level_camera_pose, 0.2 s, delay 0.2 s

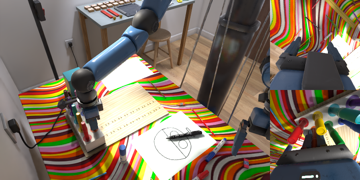R -161 617 477, 0 100 0, -38 0 93, 18. L 314 464 256, -15 94 -31, -91 0 42, 94. Base. Camera 711, 0 67 74, 100 0 0
R460654369500600500462500593018 L578616314485594469409500542094 B500500500

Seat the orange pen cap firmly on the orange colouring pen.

R460634369500600500486500599000 L579616314
